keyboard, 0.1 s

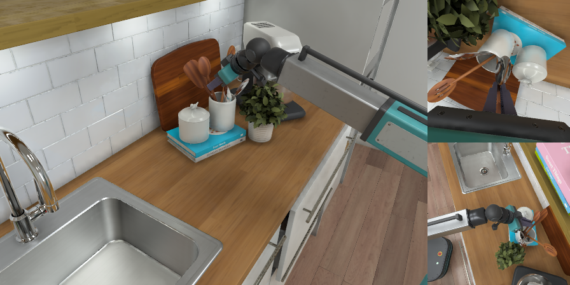R 8 463 1084, -47 66 59, -61 24 -75, 10. Camera 692, 1 55 84, 100 -3 0

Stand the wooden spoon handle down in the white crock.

> f2 x10
